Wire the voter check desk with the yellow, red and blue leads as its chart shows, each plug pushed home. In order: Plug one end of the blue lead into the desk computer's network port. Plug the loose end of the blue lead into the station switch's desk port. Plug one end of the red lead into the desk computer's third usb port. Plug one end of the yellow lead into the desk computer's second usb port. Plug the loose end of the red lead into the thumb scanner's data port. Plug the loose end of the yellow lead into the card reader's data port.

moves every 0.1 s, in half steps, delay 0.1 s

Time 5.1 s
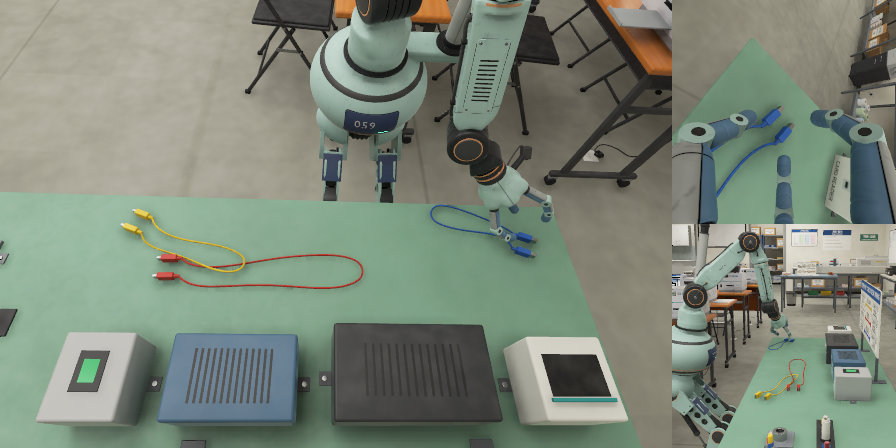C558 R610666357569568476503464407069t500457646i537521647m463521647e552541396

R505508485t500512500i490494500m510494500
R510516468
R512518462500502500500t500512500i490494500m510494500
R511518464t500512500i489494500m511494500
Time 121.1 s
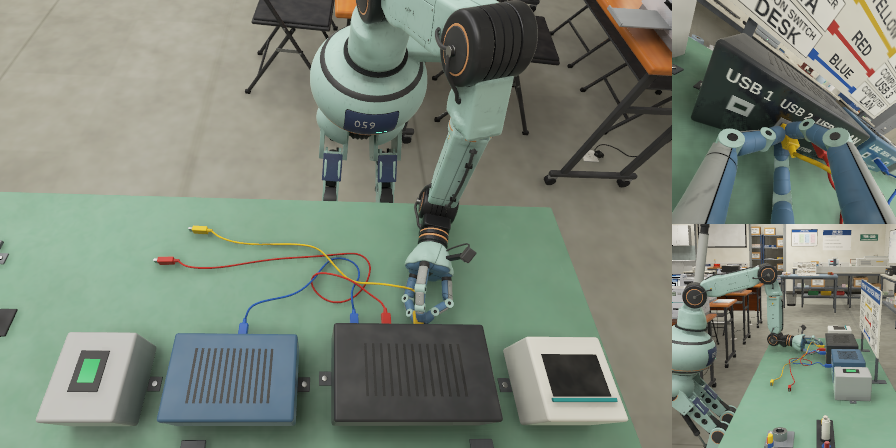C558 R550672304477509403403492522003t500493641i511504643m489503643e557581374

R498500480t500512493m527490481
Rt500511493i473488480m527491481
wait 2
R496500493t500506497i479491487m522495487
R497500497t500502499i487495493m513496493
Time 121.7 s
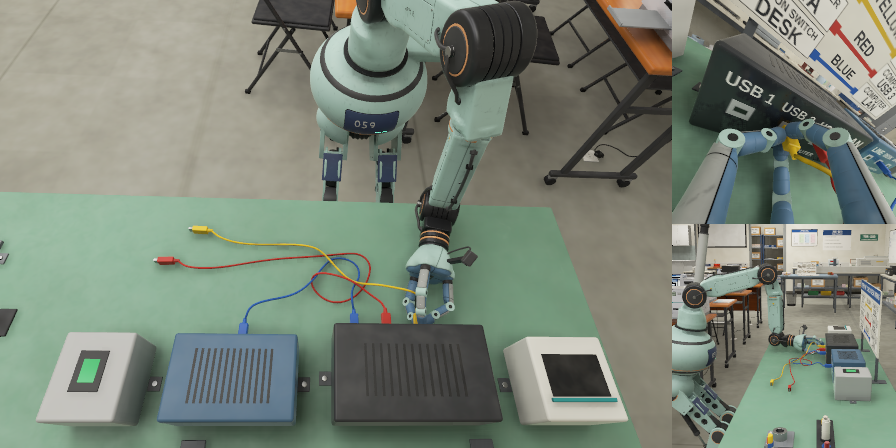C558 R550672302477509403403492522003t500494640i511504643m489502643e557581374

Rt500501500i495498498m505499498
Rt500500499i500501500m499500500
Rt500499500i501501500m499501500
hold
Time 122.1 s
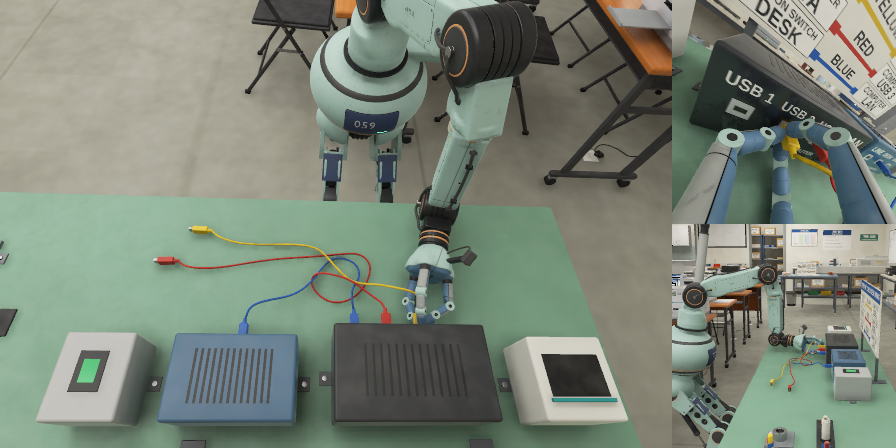C558 R550672303477509403403492522005t500493641i512504644m488502644e557581374

Rt500499500
R498498501t500496500i503502500m497503500
R501496511t500489503i506505502m494507502
R506492523t500486504i508507502m492510502
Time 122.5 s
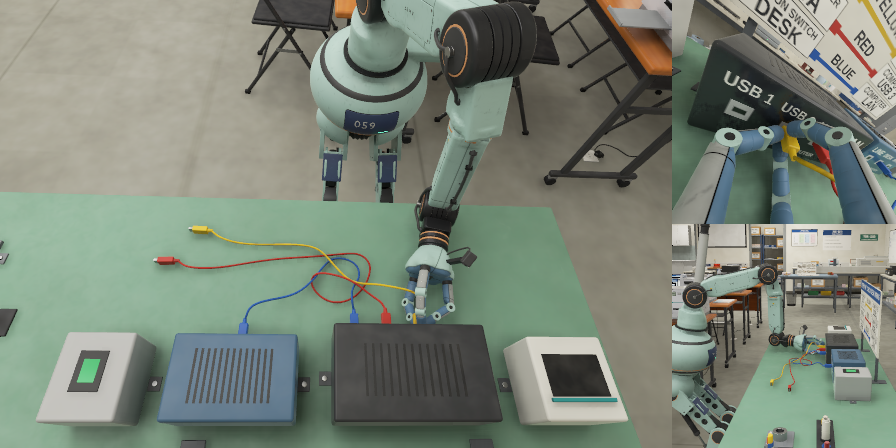C558 R550672302477509403403492522009t500490641i513505644m486503644e556581374

R509484538t500484504i511508502m489511502
R511478545t500489502m492507501
R509484532t500493501m495504501
R504492514
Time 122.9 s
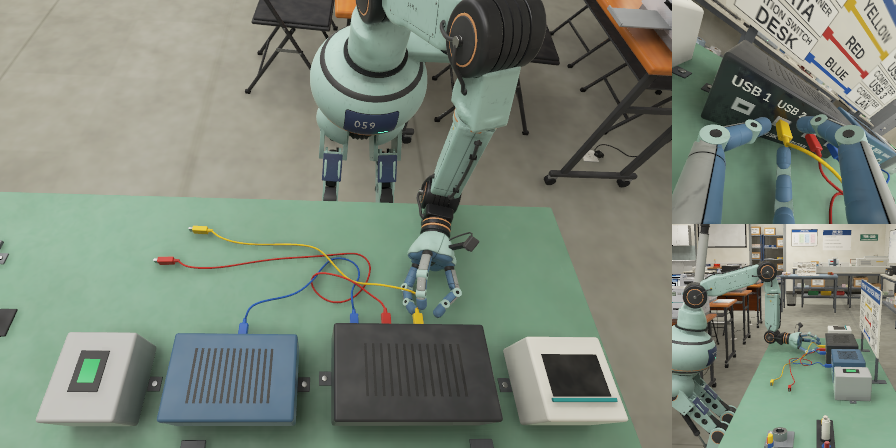C558 R552669310477509403403492522039t500473646i524513646m475514646e559577376

R501498504i501501501
hold
hold
R497474518494510492500
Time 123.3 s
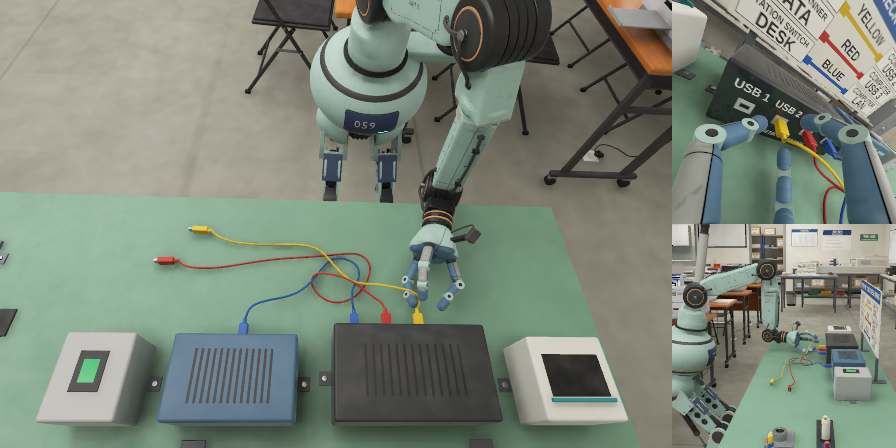C558 R552668312477509403403492522044t500470646i526515647m474515647e559576377

R485450535487522481500
R452444546480534469500
R420448549475544459500
R395460541471546458500
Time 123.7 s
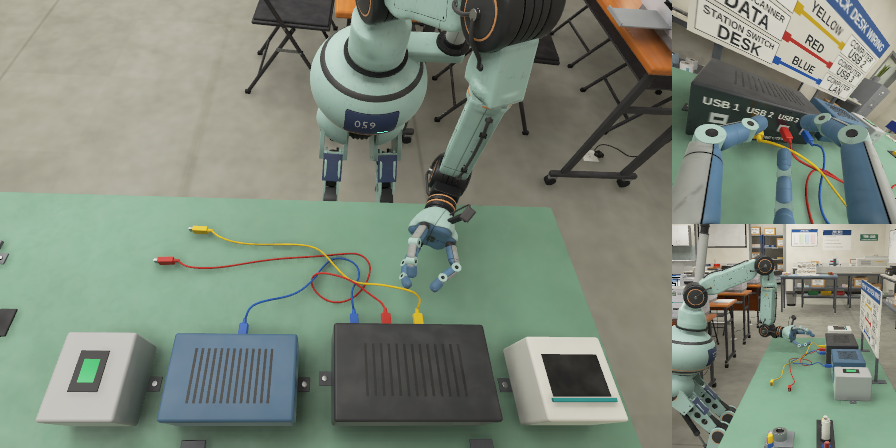C558 R544658319461505408409512540044t500470646i526515647m474515647e562570380

R385476534471546460500t500493501i505503500m495503500
R380486528472546460500t500487501i511507500m489506500
R379492526474544461500t500488500
R378494523474544461500
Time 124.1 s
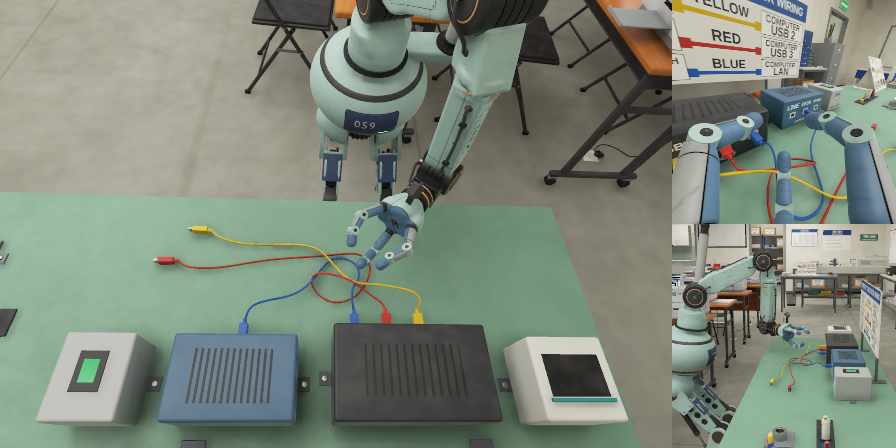C558 R519653327434504425435547560060t500461647i533519647m467519647e555565380

R376498521474542463500
R375502520476542463500
R375502518476542463500
R378504517476540463500
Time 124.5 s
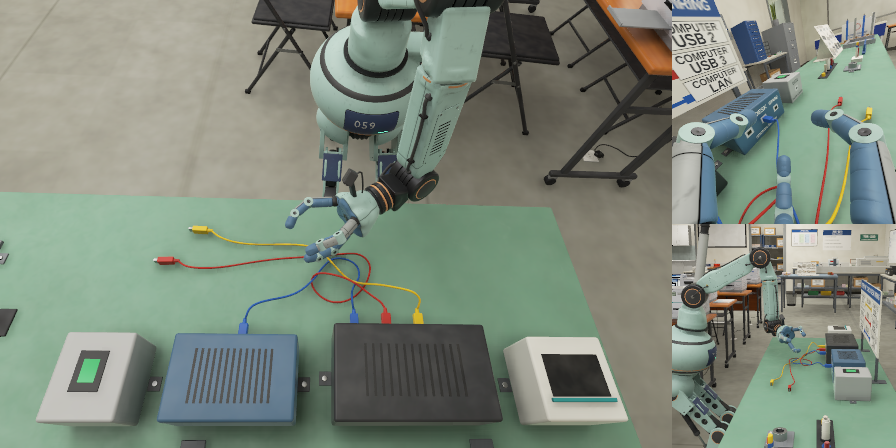C558 R495653331418512444467570564070t500457646i537522647m463521647e542560380

R376506516476540461500
R373508518476542461500
R376510516474542461500
R378514515474542461500
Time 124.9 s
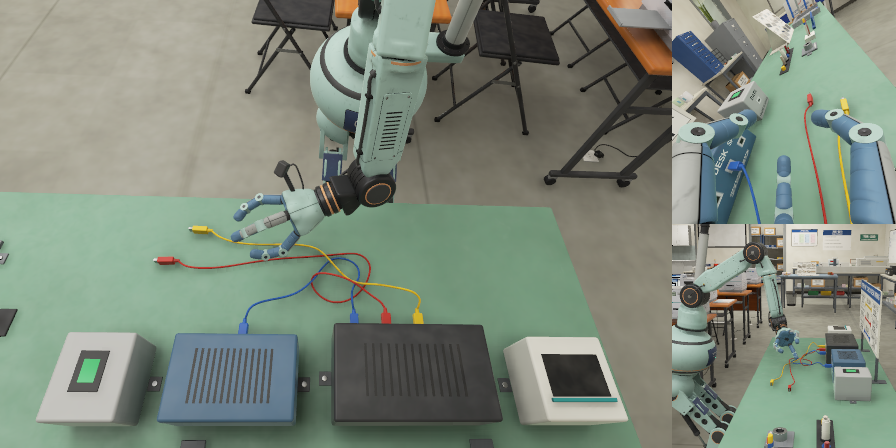C558 R467655335410529467508584553070t500457646i537522647m463521647e526555383

R378516517475542459500
R382526516473544458500
R391536515471544458500
R420542509476538463500
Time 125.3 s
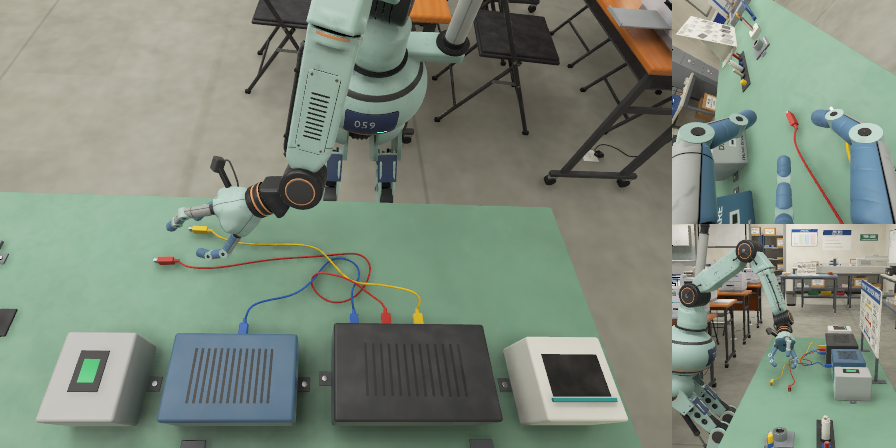C558 R437661339417555490552582522070t500457646i537522647m463521647e510553387

R453538504484528472500
R480526502490516484500
R496512501495506494500
R500504500
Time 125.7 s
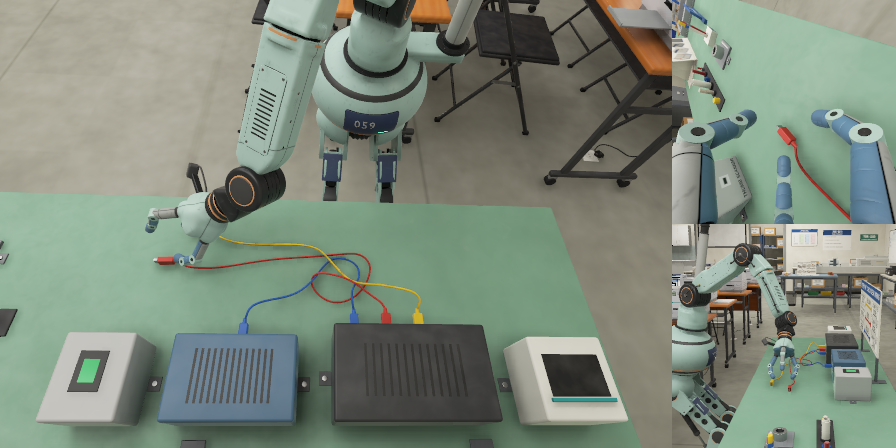C558 R428669340427568498568573502070t500457646i537522647m463521647e501557387

hold
hold
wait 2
R487508479t500512500i489494500m510494500
R477518459500498500500
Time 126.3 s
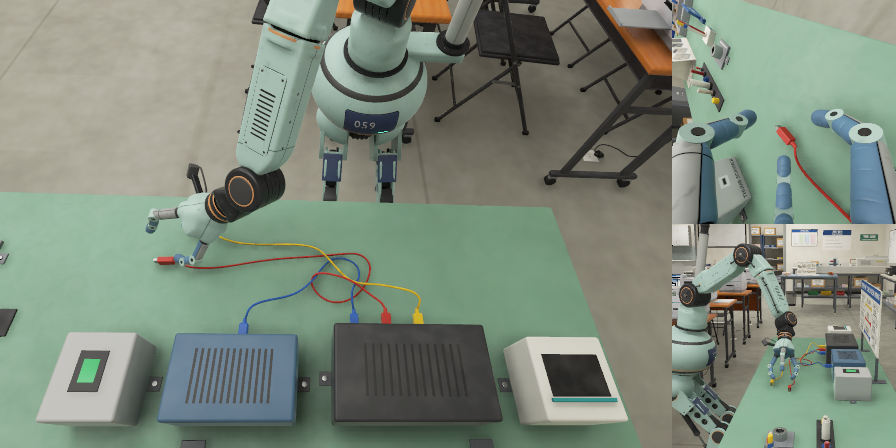C558 R428669340427568497568573502070t500457646i537522647m463521647e501557387

R478526462t500512500i489493499m511494500
R488526478500498500500t500512500i489493499m511494500
R495524490t500506500i496497500m505497500
R497524497t500503499i495497498m505497498
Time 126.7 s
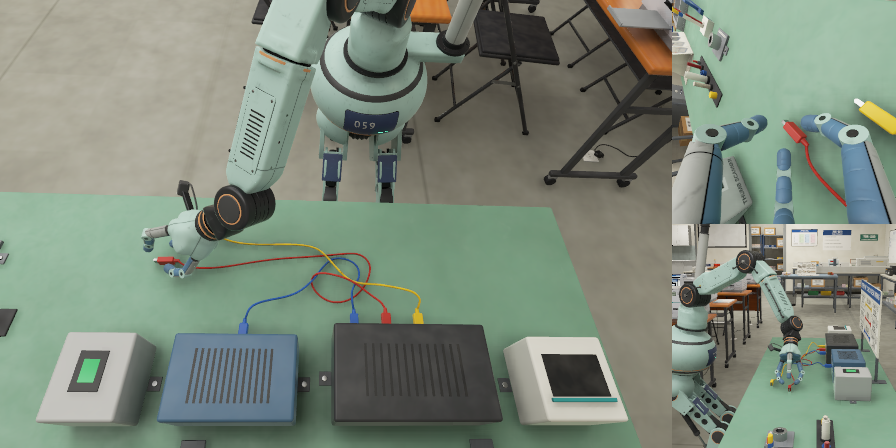C558 R424674333427568497568573503041t500472647i525514647m475515647e498565384

R498522499t500504500i496498500m504498500
R500520500m504498500
R500512500
Rt500505500i496498500m504498500
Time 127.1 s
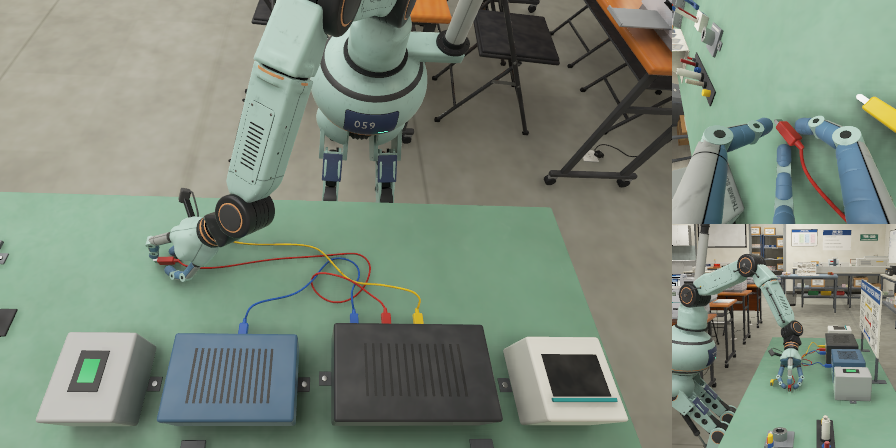C558 R424679333427568497568573503029t500478646i519511646m480511646e497569382

Rt500505500i496498500m504499500
Rm504499500
Rt500503499i496498499m504498499
Rt500503498i495498498m504498498
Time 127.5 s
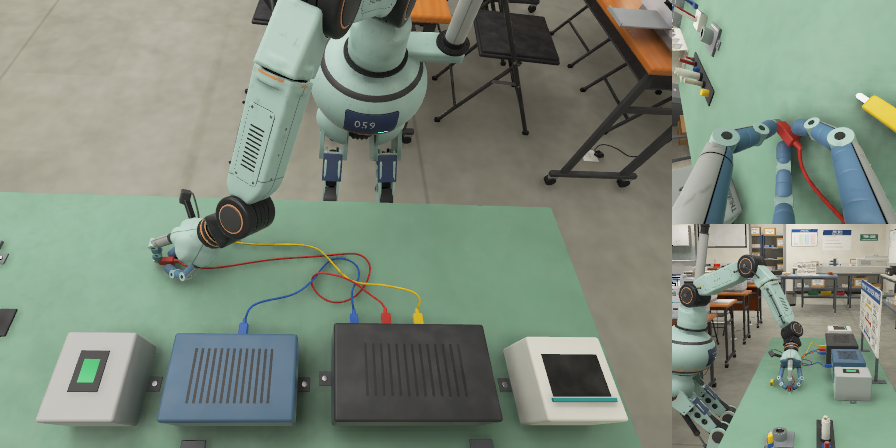C558 R424679333427568497568573503020t500482646i516509646m484509646e497569382

Ri496498498m504498498
R500502500t500502500
hold
hold
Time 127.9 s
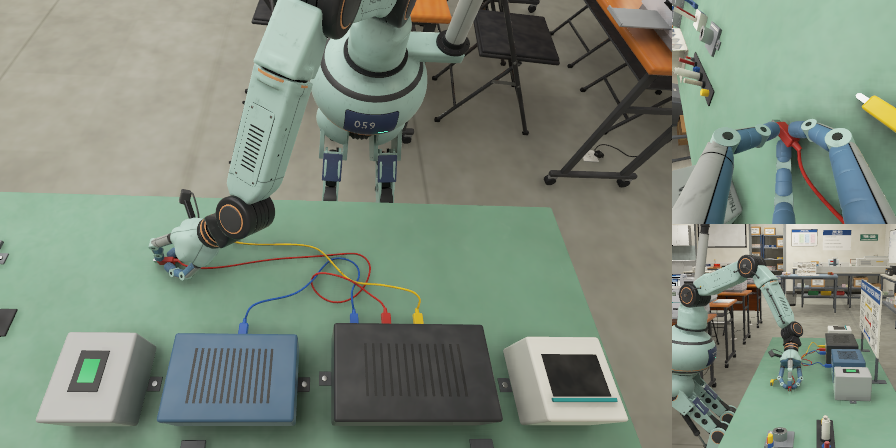C558 R424679333427568497568573503013t500486645i513507645m487507645e497569382

hold
R500502500
R500504500
R500504500
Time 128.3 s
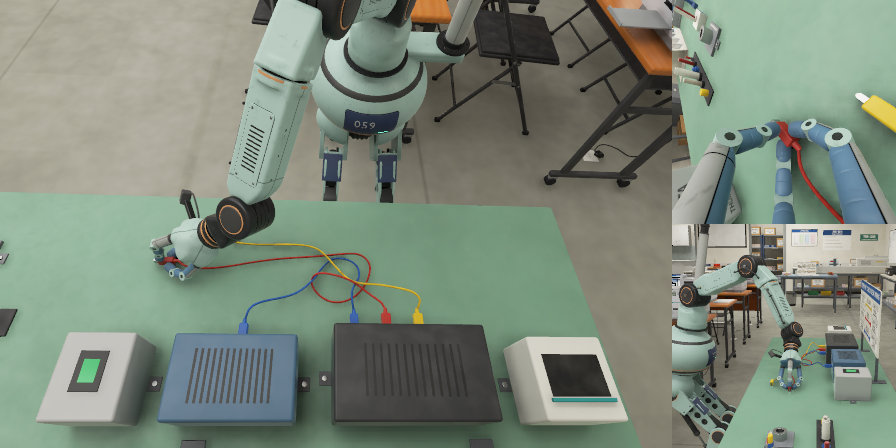C558 R424680333427568497568573503012t500486646i513507645m487507645e497569382

R500504500m502500500
hold
Rt500501499
R500504500i498500500
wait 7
R499484498508490507500
R499464498519480519500
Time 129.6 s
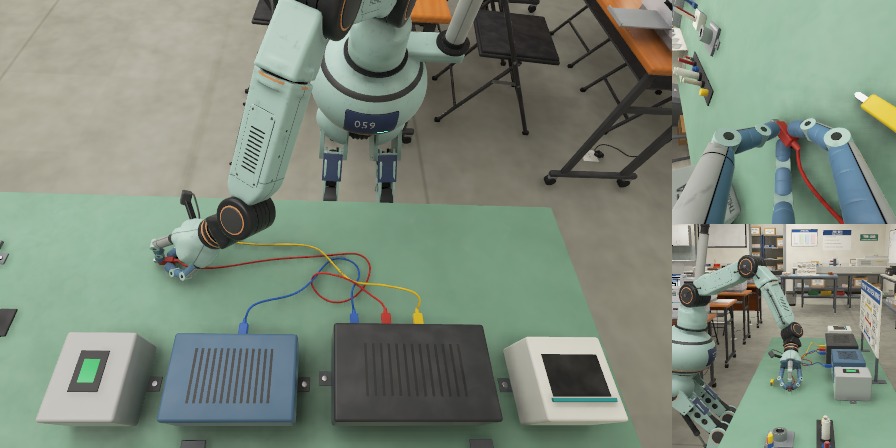C558 R424680333427568497568573503012t500486645i513506645m488506645e497570382

R497456495527472527500
R495460490532468531500
R493468488536464534500
R494476486537462536500
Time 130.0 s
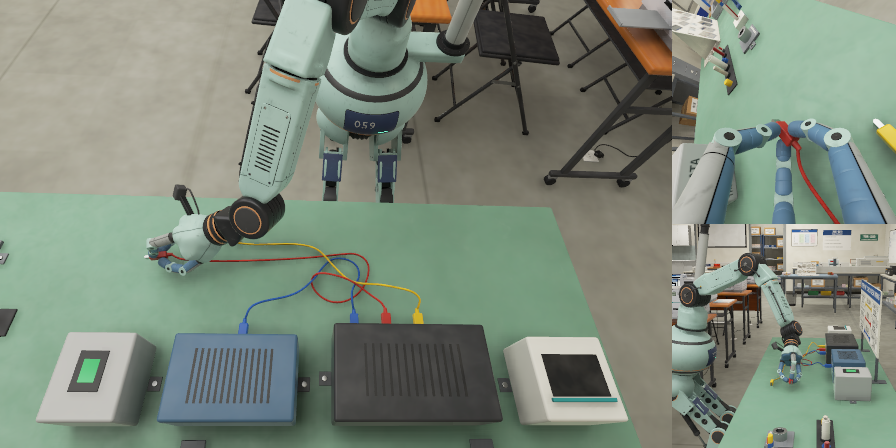C558 R423671331417555493551581530012t500487645i513507646m487507645e500567382

R493482488537462536500
R491484487535462536500
R490488486535464536500
R490490484535462536500
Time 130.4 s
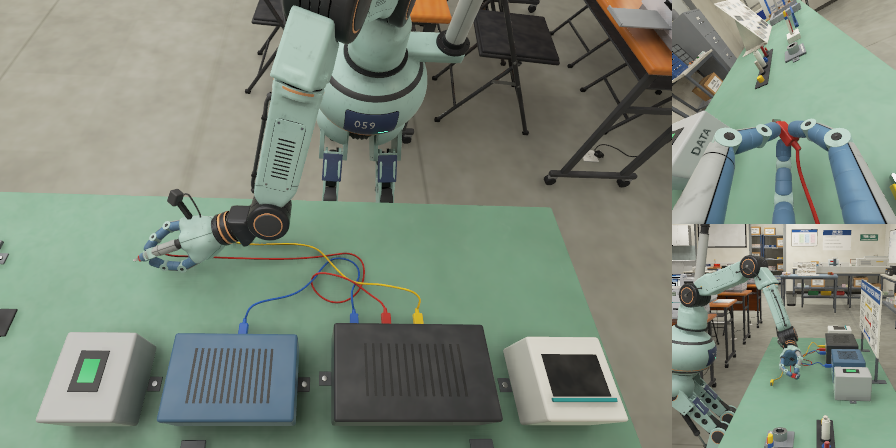C558 R421666328408535480516577562012t500487645i513507646m487507645e500570380

R500500500499502498500
hold
hold
hold
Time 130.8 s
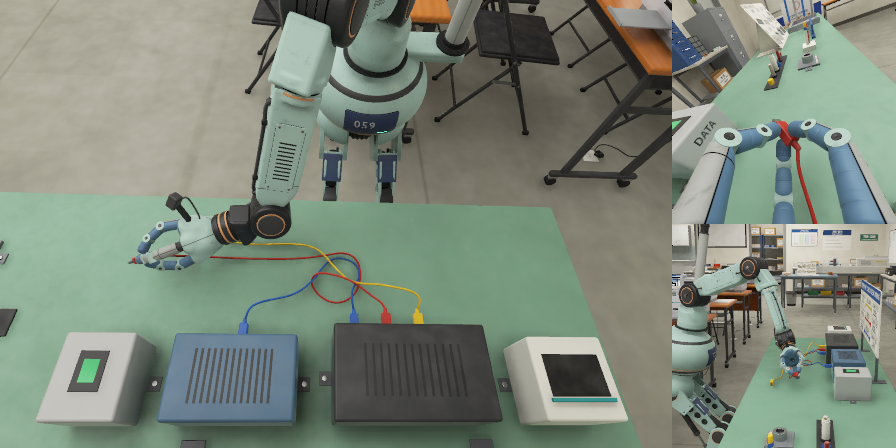C558 R420665327408530476507573568012t500487645i513507646m487507645e500571380

hold
hold
hold
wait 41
R499500498510490509500
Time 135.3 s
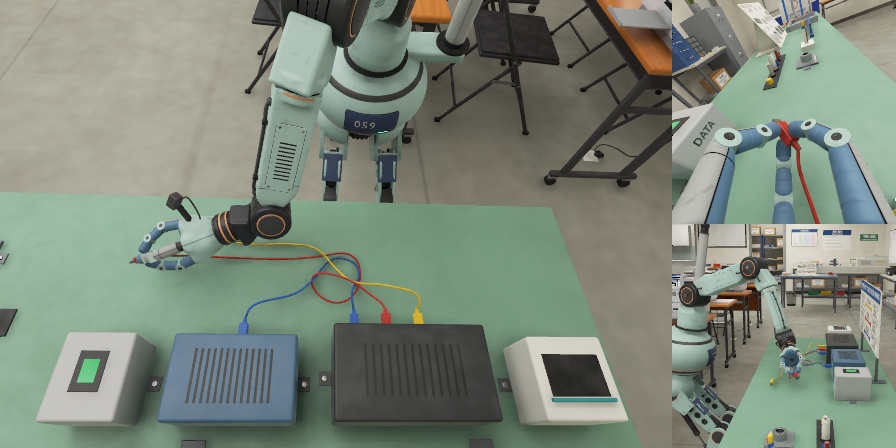C558 R421665327408531476507573567012t500487645i513507646m487507645e500571380

R497500495519478520500
R494498492527470527500
R491494487534464533500
R490494484537460536500
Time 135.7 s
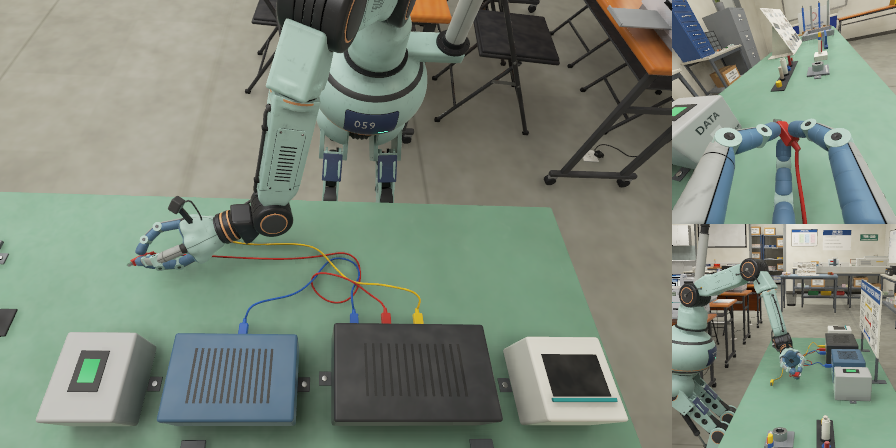C558 R420665326408523467489564576012t500487645i513507646m487507645e498573380

R489494482537460536500i497499499m502499499
R490498478537460536500
R489500476537460536500
R488506471535460536500m503500499
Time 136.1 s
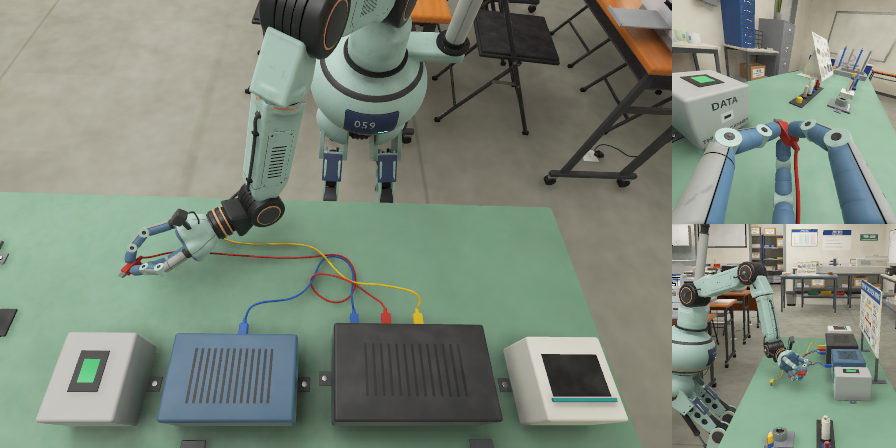C558 R418663321417510446451533581012t500487645i512506645m487506645e491577382

R489514467535460536500m503500499
R492520464529468528500
R494526467519476519500
R498518479510486509500
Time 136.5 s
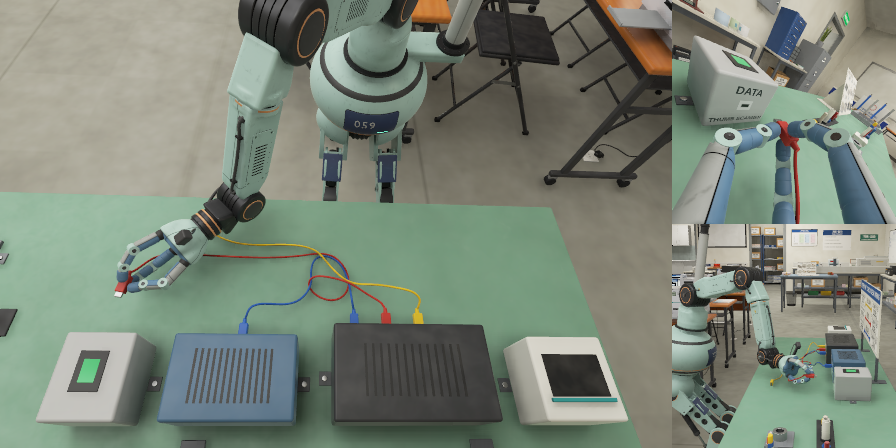C558 R416666313432507427427498568011t500487645i512506645m487506645e484582384

R498508493
hold
R500500500
hold
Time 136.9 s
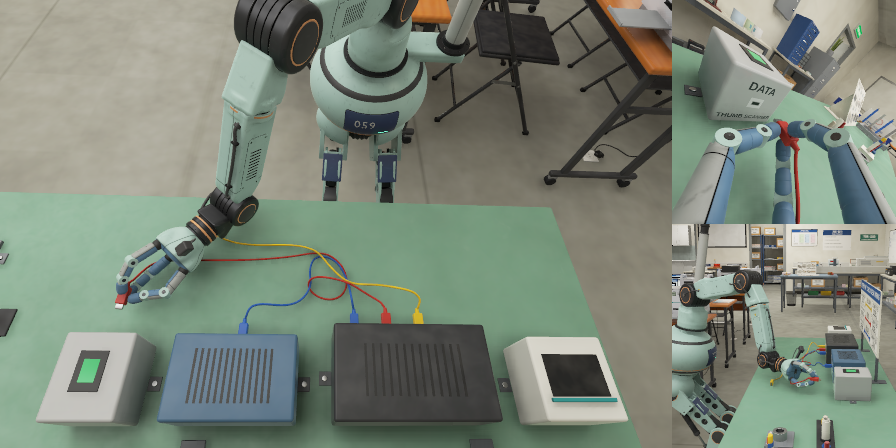C558 R416668310436508423423492563011t500487645i512506645m487506645e482585384

hold
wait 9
R500508481502492501500
R499514462502484501500
R499514462502484499500
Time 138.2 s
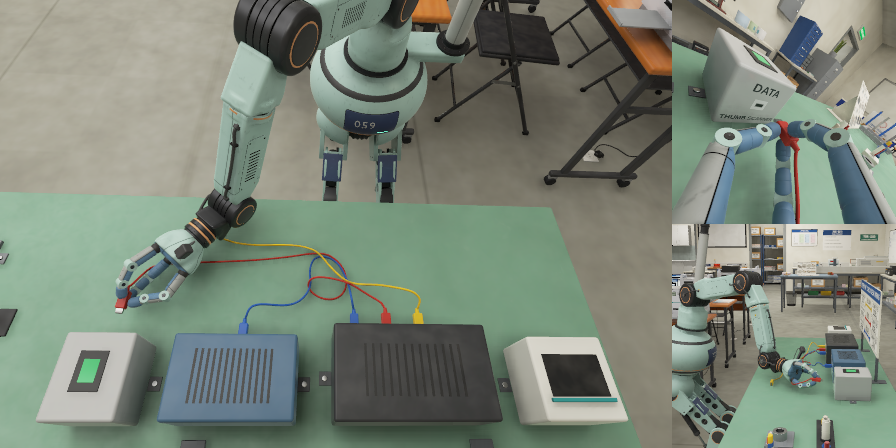C558 R416669307439508421421492560011t500487645i512506645m487506645e482586384

R501510471501486498500
R501506482501490498500
R501504490
R499500496
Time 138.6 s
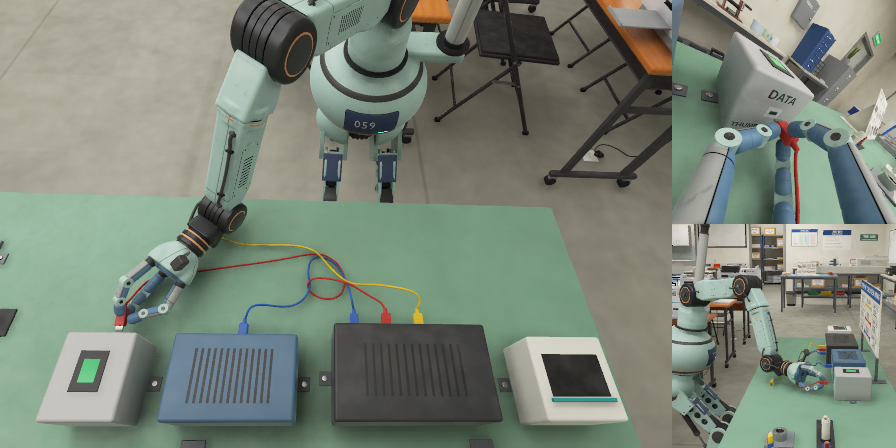C558 R417672302446509416416492553011t500487645i512506645m487506645e480590385

hold
hold
R500500500
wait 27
R502498494500498500500
R504498487500496500500
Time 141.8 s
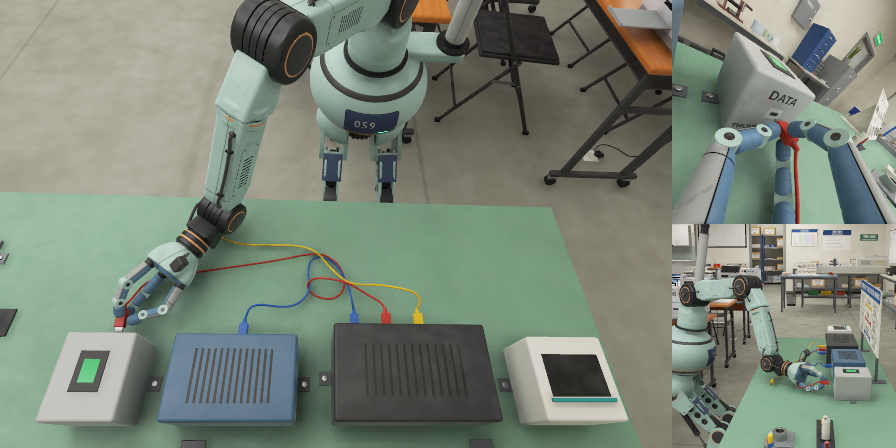C558 R417672301446509416416492553011t500487645i512506645m487506645e480590385

R500502485
R495504488
R494504492
R497502495
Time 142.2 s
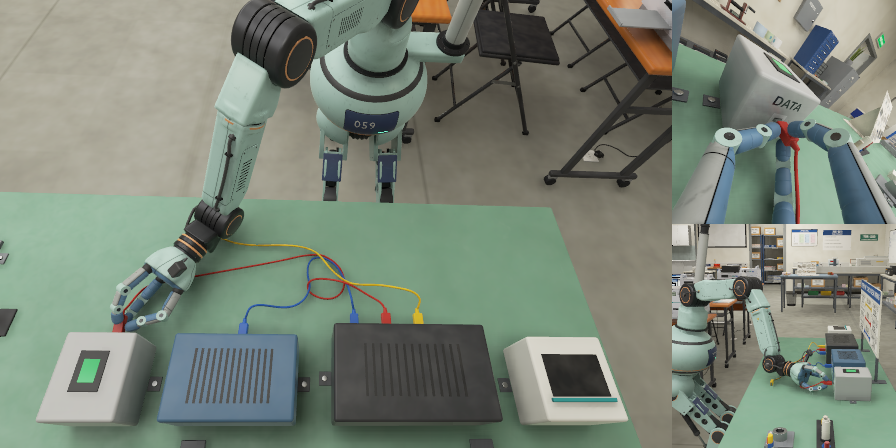C558 R416672298448509415415492552011t500487645i512506645m487506645e480591384

R499500496500492500500
R499500496501484498500
R498498499499474496500
R498498501499466496500
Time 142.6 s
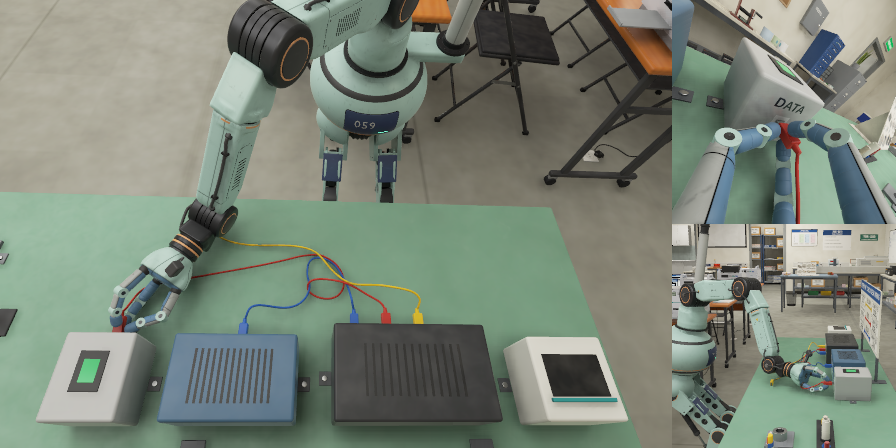C558 R416672297455510411411493545011t500487645i512506645m487506645e478592385

R498498499501470498500
R500500500501480498500
R500500500501490498500
hold
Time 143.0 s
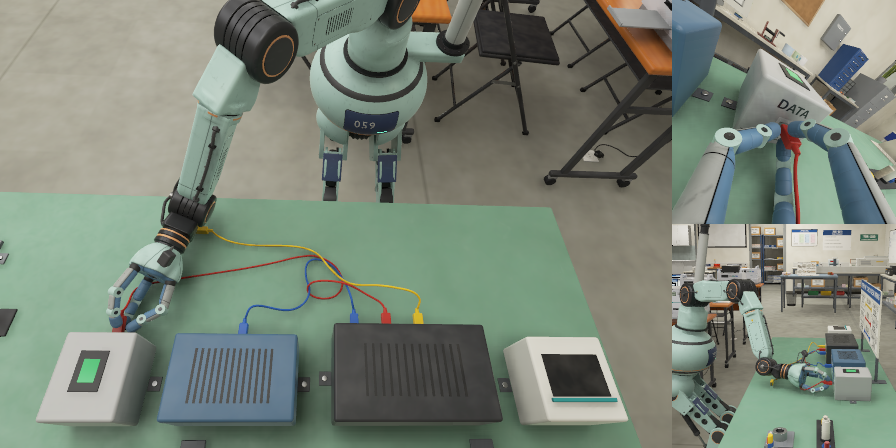C558 R417672298471511405404495528011t500487645i512506645m487507645e472594390

hold
hold
hold
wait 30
R500502500504500501500t500503499i495498497m506498497
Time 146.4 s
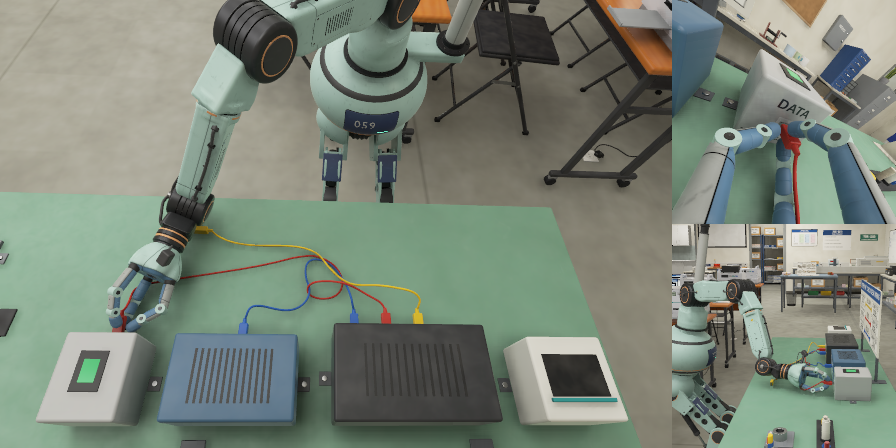C558 R417672297472511405404495528011t500487645i512506645m487507645e472594390

R501504498506500500500t500510495i485492491m515492491
R501502496t500518490i475487482m525486482
R500502492t500518488i472486478m528485478
R499502483502500501500t500517489
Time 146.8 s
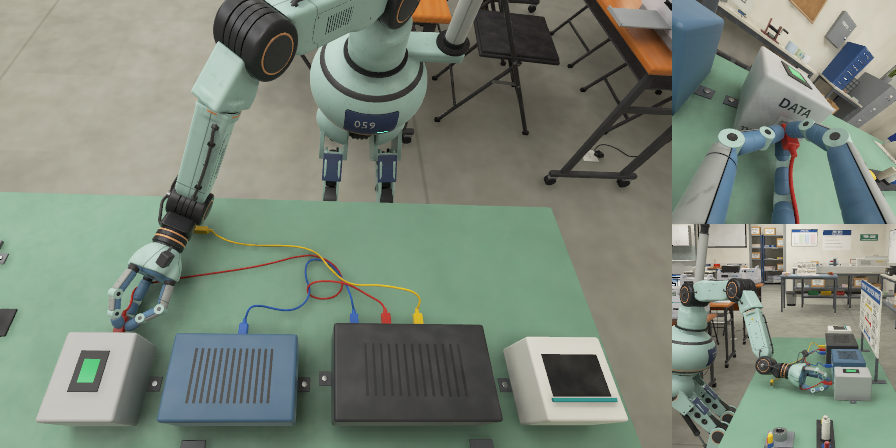C558 R417672297472513405404494528005t500492642i511504644m489504644e472593390

R498502479
R498502480t500514492i473487480m527488480
R499502483
R499502483
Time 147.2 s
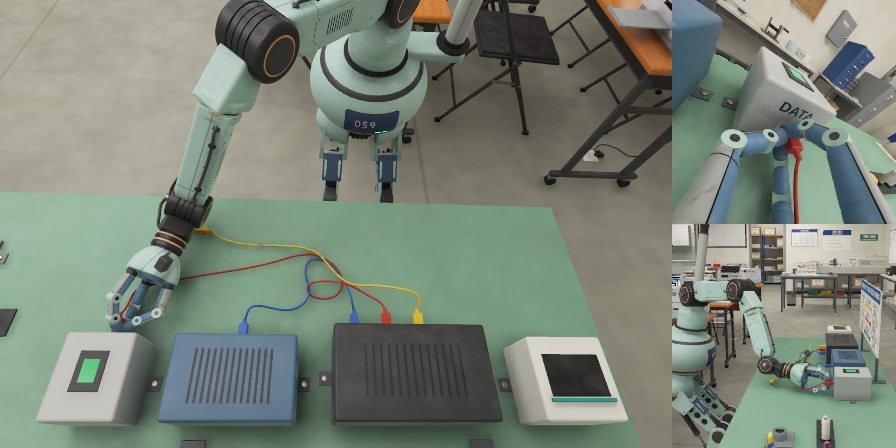C558 R416672295472514405404494528001t500497640i511503643m489501643e473594389

hold
hold
R499502491t500509495i475489483m525490483
R497502497t500506497i479491487m521492487
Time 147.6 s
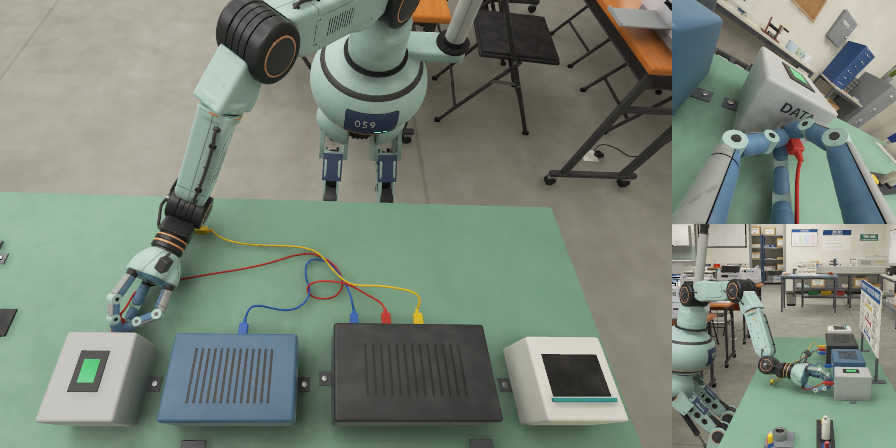C558 R417672295472514405404494528000t500498640i511503643m489501643e473594389

R497502497t500501500i485494492m515495492
Rt500490504i497502499m503502499
Rt500483506i506507502m494507502
R499500496t500482506i508508503m492508503
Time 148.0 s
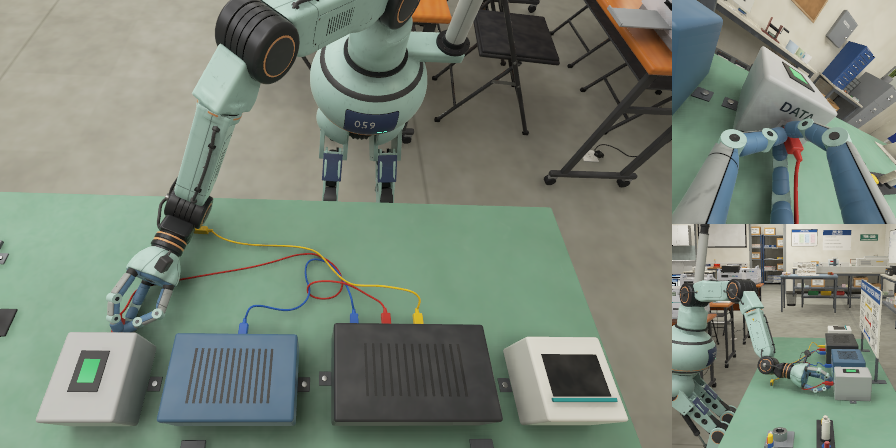C558 R416672295472514405404494527005t500492642i511503644m488502644e473594389

Rt500489503i508508503m492509503
Rt500494502i504504502m496506502
R501500498t500495502i501501501
R500500500500498500500t500495502i499499500
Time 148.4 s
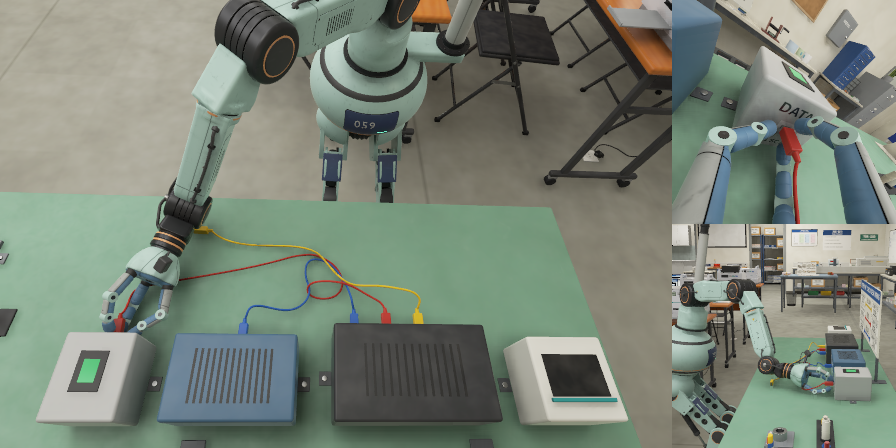C558 R416672295472514405404494528026t500482645i519512647m481511647e473594389

R495502517499488498500t500494502
R489502534497476495500t500494502m500501500
R488504540499474496500t500499501
R491504535499480496500t500502500m501500500
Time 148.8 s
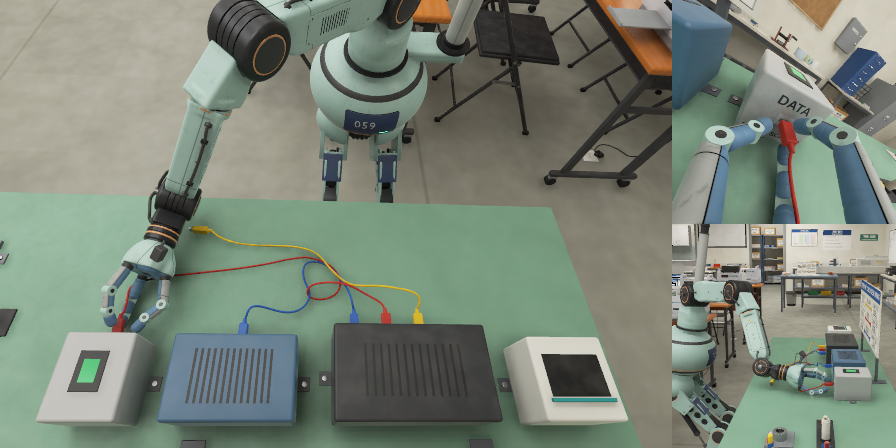C558 R415672299483514402401496517029t500476647i518511647m481512647e469595393

R495502522499488498500t500503499
hold
Rm499500500
hold
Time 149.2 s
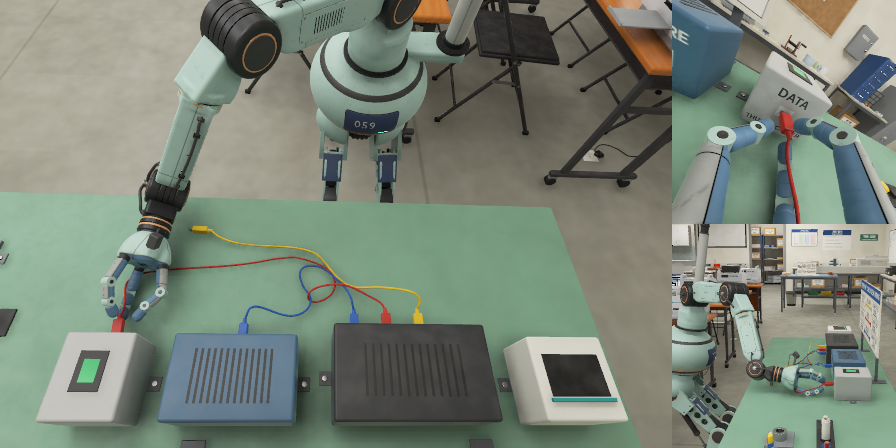C558 R415673303491513401400497509026t500479647i518511647m483511647e465596396

hold
Rm498500500
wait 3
Rm497500500
hold
hold
Rm497500500
Rt500502500i497499500m500499500
R495504503t500505500i495497500m503498500
R489504503m504498500
R489502503t500505500i495497500m504498500
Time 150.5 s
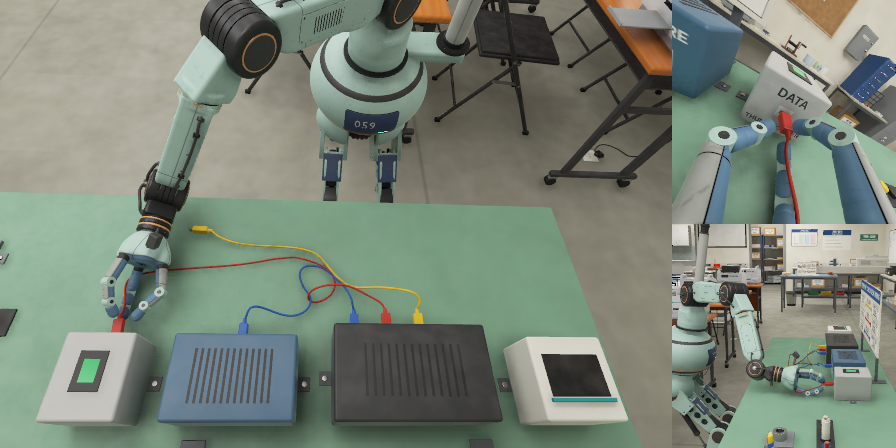C558 R414673303491514401400497509022t500481647i516510647m484509646e465597396

Rt500505500i495497500m504498500
Rt500505500i495497500m504498500
Rt500505500i495497500m505498500
Rt500505500i499499499m505498500
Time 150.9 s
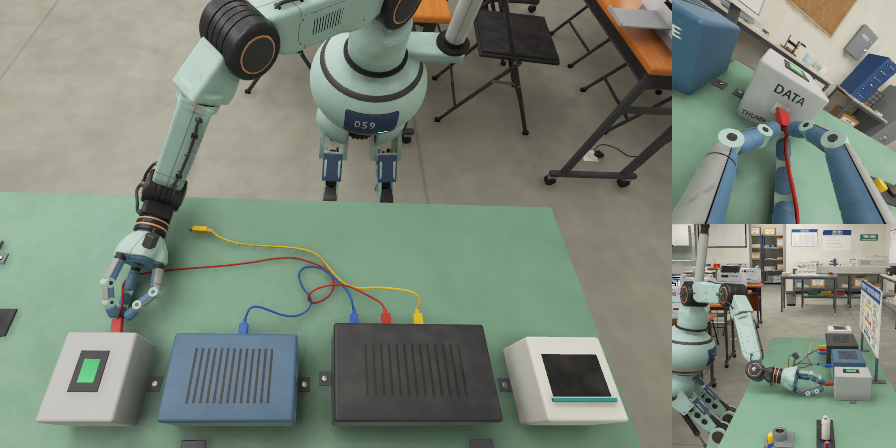C558 R413673303490513401400497509010t500487647i511506647m487506647e464597397

Rt500505500i499500499m506498500
Rt500505500m507498499
Rt500505500m507497499
R503500497t500500499m508496499
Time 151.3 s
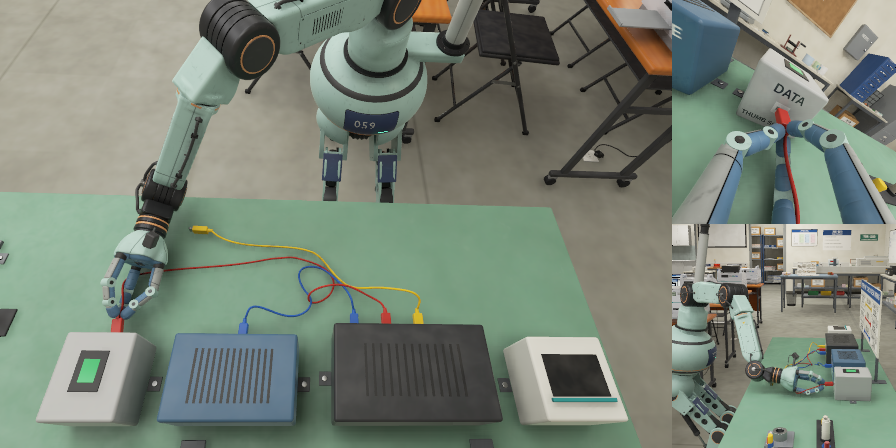C558 R413673303490513401400497509005t500493647i512506648m490505648e464597397

R506500494t500505497i491496496m510495495
R509500490t500512494i483491491m517490489
R509500486t500517490i477487485m523487482
R505500483t500517490i477487484m523487482
